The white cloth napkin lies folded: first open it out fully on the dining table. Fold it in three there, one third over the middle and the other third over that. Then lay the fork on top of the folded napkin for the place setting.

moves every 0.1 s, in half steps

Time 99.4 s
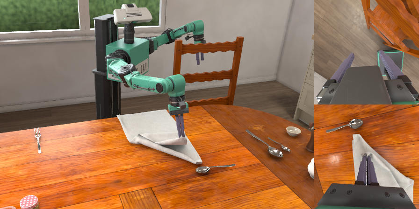C526 R531678531518595476402515487002e470631595 L576659738517598497459505409080e524632793

R472524388468496489500
R460520394470500492500
R444514404472502498500
R426510415475502501500
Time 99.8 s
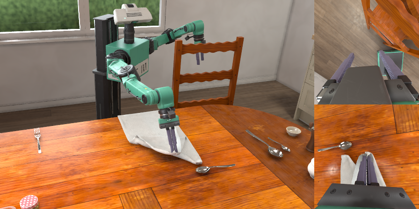C526 R521682509522588458403516484002e469632595 L576659737517598497459505409080e524632793

R412506426481504502500
R403506435485504504500
R400506445487504505500
R397504450488506505500
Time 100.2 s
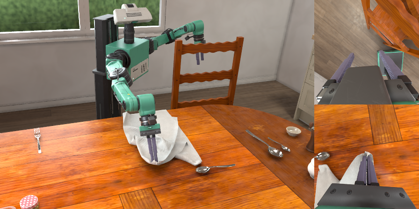C526 R500684495518584448402512486002e460635592 L576659737517598497459505409080e524632793

R396504454488506505500
R396506454488506505500
R397508456487508505500
R398508459486510502500
